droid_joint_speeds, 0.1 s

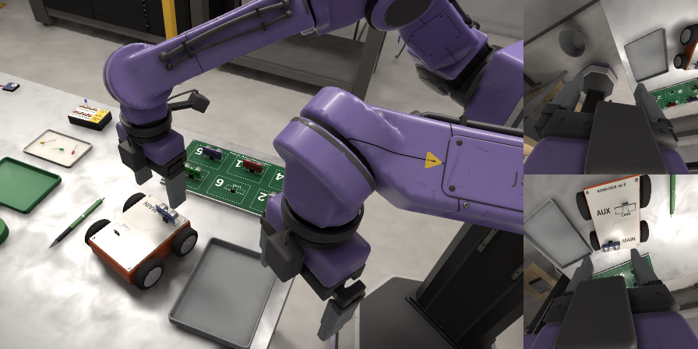R joints 132 -2 -25 71 44 -78 -20, 593 -373 147, -1 0 -100, 30 -96 0, 70. L joints 121 -11 62 46 -10 -109 84, 553 -73 235, 0 0 -100, 0 -100 0, 94. Torso joints 656. Camera 732 68 639, -43 -55 -72, -82 57 6

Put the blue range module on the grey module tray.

[-0.01, 0.01, 0.01, -0.01, -0.01, 0.00, 0.01, 0.26, -0.01, -0.01, 0.00, -0.02, 0.00, -0.01, 0.00, 0.00, 0.000]
